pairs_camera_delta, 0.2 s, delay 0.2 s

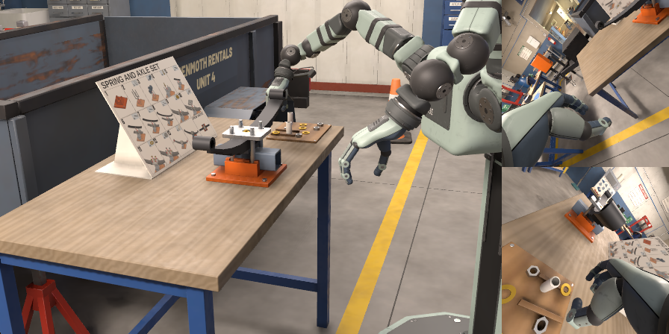R 91 -176 1988, 3 94 33, -59 28 -76, 23, tips 14 15 91, 14 64 92, 5 37 62, -8 34 56. L 212 15 1094, 3 94 34, 99 1 -11, 40, tips 37 -22 103, 17 -75 105, 6 -75 107, -11 -74 102. Base. Camera 1388, -3 -94 -34

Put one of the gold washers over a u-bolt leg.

R: position x=+2 y=-1 z=+2 rotation rx=-0.2 ry=+0.0 rz=+0.2 thumb thumb_x=+0 thumb_y=+0 thumb_z=+0 index index_x=+0 index_y=+0 index_z=+0 middle middle_x=+0 middle_y=+0 middle_z=+0 ring ring_x=-1 ring_y=+0 ring_z=+0 | L: position x=+3 y=-3 z=+2 rotation rx=-0.2 ry=+0.0 rz=+0.0 grip=-1 thumb thumb_x=+0 thumb_y=+0 thumb_z=+0 index index_x=+0 index_y=+1 index_z=+0 middle middle_x=+0 middle_y=+1 middle_z=+0 ring ring_x=+0 ring_y=-1 ring_z=+0 | base forward=+2 left=+1 turn_left=+0.6
